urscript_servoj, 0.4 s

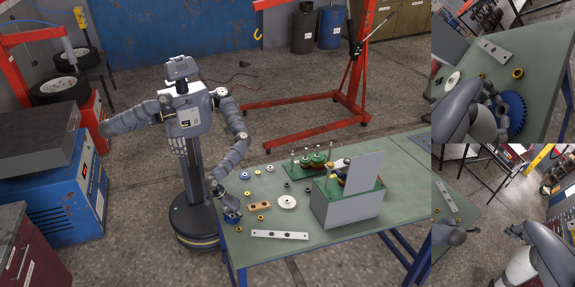R joints 116 39 -76 108 -96 99 -112, 492 -128 411, 0 0 -100, 100 0 0, 96, tips 15 -12 123, 21 106 124, 4 106 125, -13 107 122, -28 104 102. L joints 71 2 -90 59 38 -91 108, 643 37 6, 0 0 -100, -68 -73 0, 12, tips 17 -28 107, 17 -65 108, 6 -45 63, -10 -42 56, -22 -42 51. Torso joints 715. Base. Camera 1597 -272 1230, -77 21 -60, 33 94 -9
servoj([2.0260, 0.6842, -1.3303, 1.8907, -1.6728, 1.7292, -1.9604]) # right
rq_move(0) # right
set_thumb([0.015, -0.012, 0.123]) # right
set_index([0.021, 0.106, 0.124]) # right
set_middle([0.004, 0.106, 0.125]) # right
set_ring([-0.013, 0.107, 0.122]) # right
set_little([-0.028, 0.104, 0.102]) # right
servoj([1.2429, 0.0427, -1.5637, 1.0306, 0.6708, -1.5880, 1.8873]) # left
rq_move(222) # left
set_thumb([0.017, -0.028, 0.107]) # left
set_index([0.017, -0.065, 0.108]) # left
set_middle([0.006, -0.045, 0.063]) # left
set_ring([-0.010, -0.042, 0.056]) # left
set_little([-0.022, -0.042, 0.051]) # left
set_torso([0.715])
set_base([0.000, 0.000, 0.0000])

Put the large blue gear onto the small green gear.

servoj([2.0279, 0.6833, -1.3295, 1.8928, -1.6716, 1.7311, -1.9575]) # right
servoj([1.2532, 0.0797, -1.5552, 1.0853, 0.6751, -1.6107, 1.8867]) # left
rq_move(255) # left
set_thumb([0.020, -0.052, 0.094]) # left
set_index([0.023, -0.042, 0.094]) # left
set_ring([-0.011, -0.042, 0.056]) # left
set_little([-0.021, -0.041, 0.052]) # left
set_base([0.000, 0.000, 0.0002])
